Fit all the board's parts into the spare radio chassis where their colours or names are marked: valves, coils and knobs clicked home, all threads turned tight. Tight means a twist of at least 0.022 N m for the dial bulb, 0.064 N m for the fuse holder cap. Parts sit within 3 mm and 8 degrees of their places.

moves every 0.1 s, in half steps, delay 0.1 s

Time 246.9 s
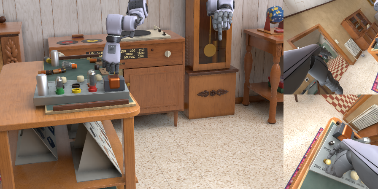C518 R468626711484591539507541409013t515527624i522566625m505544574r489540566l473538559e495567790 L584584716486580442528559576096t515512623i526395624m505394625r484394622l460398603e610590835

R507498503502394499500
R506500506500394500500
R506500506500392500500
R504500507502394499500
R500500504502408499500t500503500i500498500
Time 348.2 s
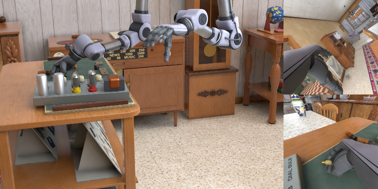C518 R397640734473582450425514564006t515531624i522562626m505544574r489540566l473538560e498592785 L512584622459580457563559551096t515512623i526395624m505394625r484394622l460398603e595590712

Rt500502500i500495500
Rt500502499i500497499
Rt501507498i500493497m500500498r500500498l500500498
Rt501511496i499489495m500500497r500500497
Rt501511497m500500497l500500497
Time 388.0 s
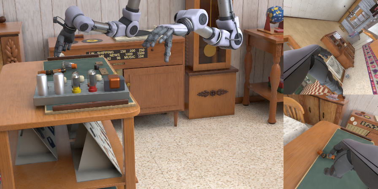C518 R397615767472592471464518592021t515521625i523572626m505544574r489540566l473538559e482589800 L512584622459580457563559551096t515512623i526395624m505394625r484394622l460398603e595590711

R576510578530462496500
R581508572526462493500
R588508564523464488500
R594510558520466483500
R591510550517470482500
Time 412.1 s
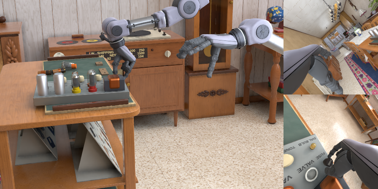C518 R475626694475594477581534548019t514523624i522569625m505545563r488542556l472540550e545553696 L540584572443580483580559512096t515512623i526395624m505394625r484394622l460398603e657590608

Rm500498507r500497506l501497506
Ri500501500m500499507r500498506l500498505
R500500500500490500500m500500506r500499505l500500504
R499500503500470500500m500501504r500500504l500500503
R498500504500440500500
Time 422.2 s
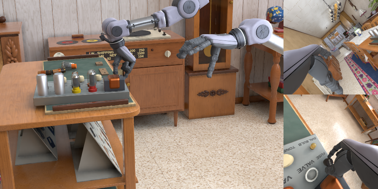C518 R475626694475594477581533548016t513525625i522568626m505545562r488541556l472539552e545553696 L540584572443580483580559512096t515512623i526395624m505394625r484394622l460398603e657590608

Rt501497500i500501500m500500502r500499502l500500501
Rm500499506r500499505l500499504
Rm500499509r500499505l500499505
Rt501500500m500499508r500499506l500499505
R500500500500490500500m500500506r500499505l500499504
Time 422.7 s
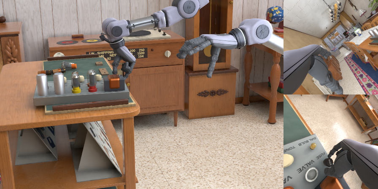C518 R475626694475594477581533548020t514522625i523570626m505544568r489541560l473539555e545553696 L540584572443580483580559512096t515512623i526395624m505394625r484394622l460398603e657590608

R499500503500472500500
R499500503500446500500i500501500r500500502
R498500504500420500500m500500501r500500501l500500501
R498500504500404500500r500500501
R496500505500400500500
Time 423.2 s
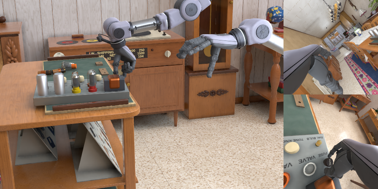C518 R475626694485594469557534575020t515522625i523571626m505544574r489540565l473538559e548557695 L540584572443580483580559512096t515512623i526395624m505394625r484394622l460398603e657590608

R495500503500400500500
R494500501500400500500
R495502499500400500500
R495502499500400500500
R495500499500400500500
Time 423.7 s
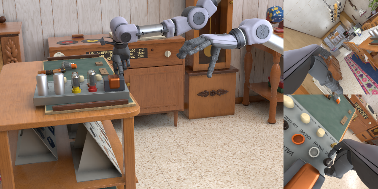C518 R475626695517594470472534590020t515522625i523571626m505543574r489540566l473538559e555566696 L540584572443580483580559512096t515512623i526395624m505394625r484394622l460398603e657590608

R495500499501400502500
R495500496498398501500
R497500495500402500500
R497500495500398500500
R500502496500398500500
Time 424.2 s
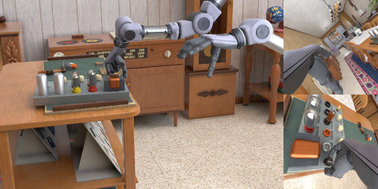C518 R474626695534594497410534529020t515522625i523571626m505543574r489540566l473538559e560571699 L540584572443580484580559512096t515512623i526395624m505394625r484394622l460398603e657590608

R498500497498414501500t500505500i500497500
R498500497498436501500t500506500i499495500
R499498498500458500500t500506500
Rt500506500i499495500
Rt500501499i500498499
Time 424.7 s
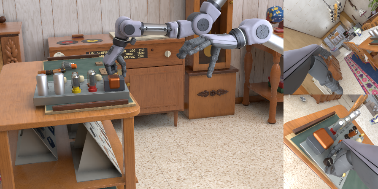C518 R474626695528594520413533464014t515527625i522569626m505543574r489540566l473538559e560572702 L540584572443580483580559512096t515512623i526395624m505394625r484394622l460398603e657590608

Rt500505498i499494498m500500499r500500499
R501500502500510500500t501509497i499489497m500500497r500500497l500500497
R501500502500528500500t501512497i499487497
R501500502500554500500t501510498m500500497r500500497
R501500506499580498500m500500497r500500497l500500498
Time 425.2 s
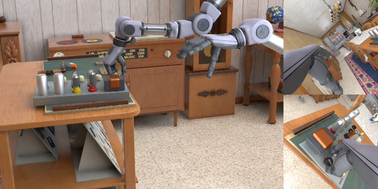C518 R474626695529594519411533468012t515529624i522568625m505544572r489540564l473538558e561572702 L540584572443580483580559512096t515512623i526395624m505394625r484394622l460398603e657590608

R501500506499594498500m500500497l500500498
R504500507500600500500m500500497r500500497l500500498
R506500506502602499500t502510497m500500497r500501497l500500498
R507500503502602499500
R507500503502602499500m500500497r500501497l500501498
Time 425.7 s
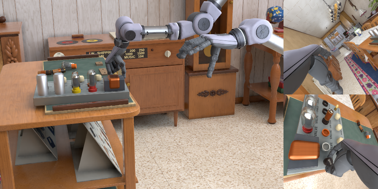C518 R475626695532594488420534549012t514529624i522567626m505544567r489540559l473538554e560571698 L540584572443580483580559512096t515512623i526395624m505394625r484394622l460398603e657590608

R507500503500598500500
R505500501500602500500t502509498i499489497m500500497r500501498l500501498
R506500499500602500500t502511498i499489497m500501498
R506500499499602498500t502510498i499490497r500502499l500501499
R506500499499600498500t502511497i499489497m500501499
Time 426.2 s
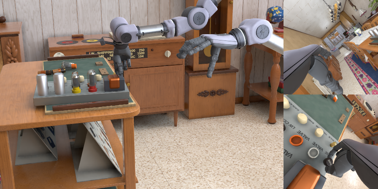C518 R475627695508594467495533594012t514528624i522567626m505544563r488542556l473539552e554564695 L540584572443580483580559512096t515512623i526395624m505394625r484394622l460398603e657590608

R505500497500598500500l500501499
R504500495500598500500t502512497i499490497
R504500495499590498500
R502500496499566498500
R502500499500540500500t502510498i499492498
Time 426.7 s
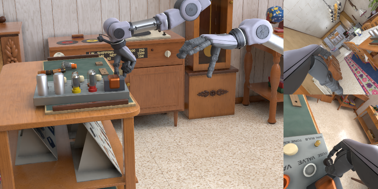C518 R475627694479594473571534562013t514528624i522566625m505545563r488543555l472540551e546555695 L540584572443580483580559512096t515512623i526395624m505394625r484394622l460398603e657590608

Rt502506499i499495499r500500501
Rt502506499i500497499m500500502r500499502l500500502
R500500500499500498500m500499503r500499503l500499502
Rm500499503l500499502
Rr500499502l500499502
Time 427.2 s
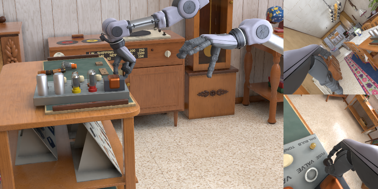C518 R475627694475594477581533548014t515527625i522567625m505545564r488542557l472540552e545553696 L540584572443580483580559512096t515512623i526395624m505394625r484394622l460398603e657590608

R501500502
Rt501503500i500498500l500500501
Rt500501500i500501500r500501499l500500499
R501498502t500499500
Ri500501500
Rt500499500i500501500
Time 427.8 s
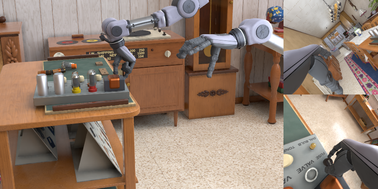C518 R475626694475594477581533548015t514526625i522568625m505544566r488543558l473539553e544553696 L540584572443580483580559512096t515512623i526395624m505394625r484394622l460398603e657590608

Ri500502500
Rt500498500i500503500
Rt501498499i500501500
hold
Rt501498500m500500502r500499502l500500502
Rm500500505r500499504l500499504
Rt500499500i500501500m500500506r500498506l500499505
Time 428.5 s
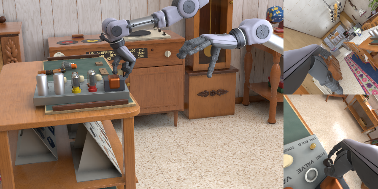C518 R475626694475594477581533548020t515522624i523570625m505544567r488542559l473539554e545553696 L540584572443580483580559512096t515512623i526395624m505394625r484394622l460398603e657590608

R500500500500490500500m500500506r500499505l500499504
R498500501500472500500r500499504l500500503
R499500503500446500500l500500502
R498500504498422501500m500500501
R496502505500406500500
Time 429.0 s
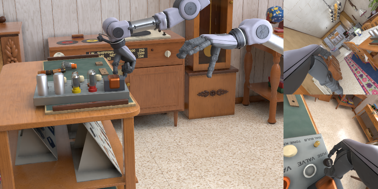C518 R475626694483594470564533569021t515522624i523571625m505544574r489540566l473538559e546555695 L540584572443580483580559512096t515512623i526395624m505394625r484394622l460398603e657590608

R495500503501400502500
R494500501500400500500
R497502502500402500500
R494500501501402502500
R495500499500402500500
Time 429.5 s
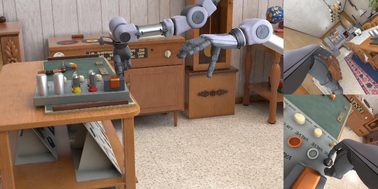C518 R475626695514594469482533593020t515522624i523571625m505544574r489540566l473538559e554564695 L540584572443580483580559512096t515512623i526395624m505394625r484394622l460398603e657590608

R495500499500400500500
R495500499500400500500
R496502498500400500500
R497500495498398501500
R497500495498402501500
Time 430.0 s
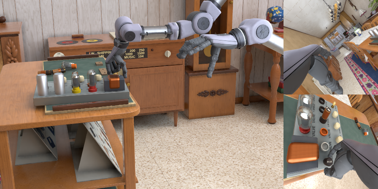C518 R474626695534594493414534539020t515522624i523571625m505544574r489540566l473538559e560570698 L540584572443580483580559512096t515512623i526395624m505394625r484394622l460398603e657590608

R497500495500402500500
R498500497500414500500t500503500i500497500
R500500496500434500500t500504500i500496500
R501500497500460500500t500504500
Rt500504500i500501500
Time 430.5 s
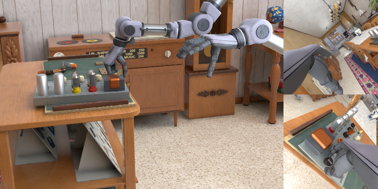C518 R474626695529594519411534470017t515525624i522569626m505544574r489540566l473538559e561572701 L540584572443580483580559512096t515512623i526395624m505394625r484394622l460398603e657590608

Rt500504500
hold
R500500500500510500500t500501500
R499500503500528500500t500503499i500496499
R500500504498552501500t500507498i499491498m500500497r500500498l500500498
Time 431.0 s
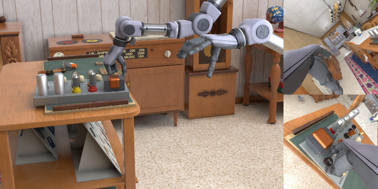C518 R474626695529594518410534471014t515528624i523570625m505544574r489540566l473538559e561572701 L540584572443580483580559512096t515512623i526395624m505394625r484394622l460398603e657590608

R502500503498578501500t501510497i499488497r500500497
R502500503500594500500i499490498m500500497l500500497
R503500505502600499500t502509498i499490498m500500497r500500497
R503500505500600500500m500500497r500500497l500500498
R505500504500600500500m500500497l500500498
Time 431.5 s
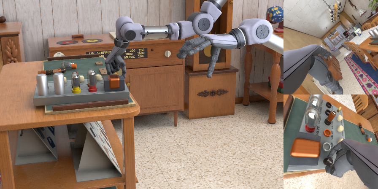C518 R474626695534594494413533535011t514529624i522568625m505544570r489540563l473538557e561571699 L540584572443580483580559512096t515512623i526395624m505394625r484394622l460398603e657590608

R507500503500598500500m500500497r500500497l500500498
R505500501502598499500
R505500501501600497500m500500497r500501497l500501498
R506500499499600498500
R506500499500598500500m500500497r500501498l500501498
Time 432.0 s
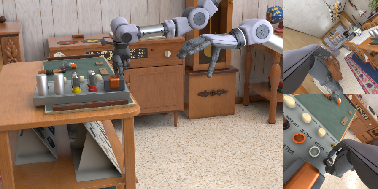C518 R475626695512594468487534593012t514529624i522567625m505544565r488541558l473538554e555565695 L540584572443580483580559512096t515512623i526395624m505394625r484394622l460398603e657590608

R506500499500600500500
R505500497500600500500
R505500497500598500500t502511497i499492498m500501499r500501499l500501499
R503498498499588498500
R502498499499566498500
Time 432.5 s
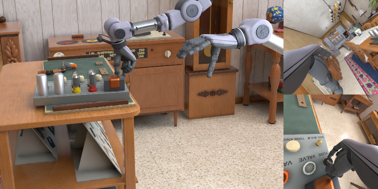C518 R475627694481594472567534567012t514528624i522566625m505544563r488542556l472539552e548557695 L540584572443580483580559512096t515512623i526395624m505394625r484394622l460398603e657590608

R502498499500540500500
hold
hold
R499500503
Rt503511498r500501500
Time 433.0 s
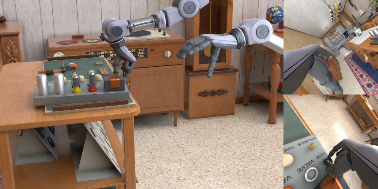C518 R475626694475594477581533548012t514528624i522566625m505545563r488542556l472540551e545553696 L540584572443580483580559512096t515512623i526395624m505394625r484394622l460398603e657590608

hold
Rt502505499i500496499
Rt500500499i500501500r500499500
R499502503500500500500
Rt500500499i500501500
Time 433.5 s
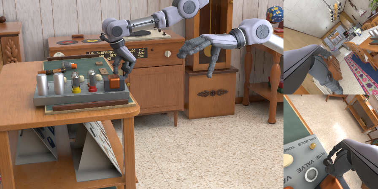C518 R475627694475594477581533548015t514526624i522567625m505545563r488543556l472540551e545553696 L540584572443580483580559512096t515512623i526395624m505394625r484394622l460398603e657590608

Rt500501500i500501500
Rt500499500i500502500
Rt500498500i500503500
Ri500502500
Ri500501500
Rt501498500m500499502r500499502l500499502
Rm500499506r500499505l500499504
Rr500499505l500499504
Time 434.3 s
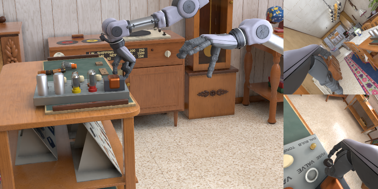C518 R475627694475594477581533548019t514523624i523570625m505544564r488542557l472539552e545553696 L540584572443580483580559512096t515512623i526395624m505394625r484394622l460398603e657590608

R500500500500490500500i500501500m500500506r500499506l500499505
R500500500500472500500m500500506r500499505l500499504
R499500503500446500500m500500505r500499505
R498500504500418500500l500500502
R496500505500402500500m500500502l500500501
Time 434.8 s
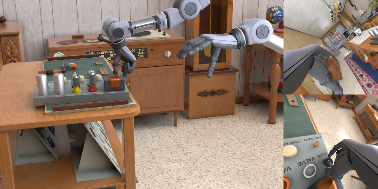C518 R475627694480594472569533564020t515522624i523571625m505543573r489540564l473538558e546555695 L540584572443580483580559512096t515512623i526395624m505394625r484394622l460398603e657590608

R495500503500400500500m500500501
R494500501500400500500
R496500500500398500500
R496500500500396500500
R496502500500398500500
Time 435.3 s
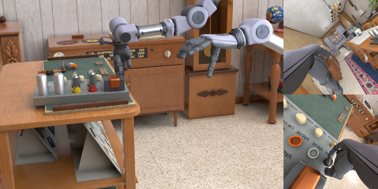C518 R475626695515594469479533592020t515522624i523571625m505544574r489540566l473538559e554564695 L540584572443580483580559512096t515512623i526395624m505394625r484394622l460398603e657590608

R495502499500400500500
R495500499500396500500
R495500496498398501500
R497500495498400501500
R497500495500398500500
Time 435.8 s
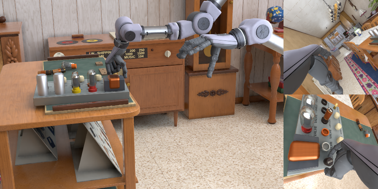C518 R474627695534594494413534535020t515522624i523571625m505544574r489540566l473538559e560571698 L540584572443580484580559512096t515512623i526395624m505394625r484394622l460398603e657590608

R498500497500398500500
R498500497500410500500t501502500i500498500
R500500496498432501500t501504500i500496500
R500498496498458501500
R500500500i500496500
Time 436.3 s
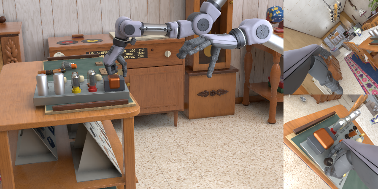C518 R474627695527594520413533463017t515525624i522569625m505544574r489540566l473538559e560572702 L540584572443580483580559512096t515512623i526395624m505394625r484394622l460398603e657590608

Rt500503500i500501500
hold
R501500502500510500500
R501500502500528500500t500501500i500496500
R500500504500554500500t500505499i499491498m500500497r500501498l500500498
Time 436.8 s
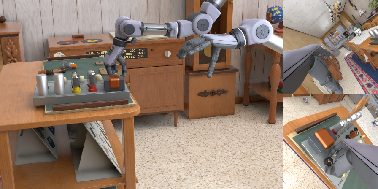C518 R474627695528594519413533465014t515527624i523570625m505544574r489540566l473538559e560572702 L540584572443580483580559512096t515512623i526395624m505394625r484394622l460398603e657590608

R501500506500582500500t501509498i499487497r500500497
R503502505500596500500m500500497l500500497
R503502505500602500500t501509498m500500497r500500497
R506500506502604499500i499489497m500500497r500500497l500500498
R508500505502602499500m500500497l500500498
